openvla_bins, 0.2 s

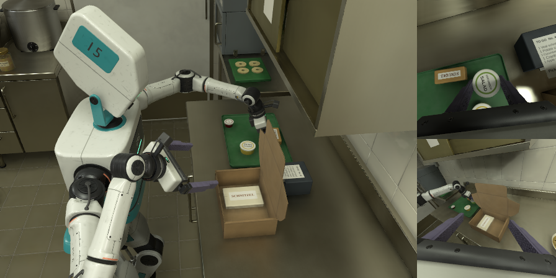R -24 74 1020, 61 4 79, 52 73 -44, 128. L 272 18 1602, 39 73 56, -2 61 -79, 70. Base. Camera 1916, 0 -79 -61

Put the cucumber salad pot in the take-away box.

128 128 128 128 128 128 255 94 124 118 128 128 128 113 128 128 128
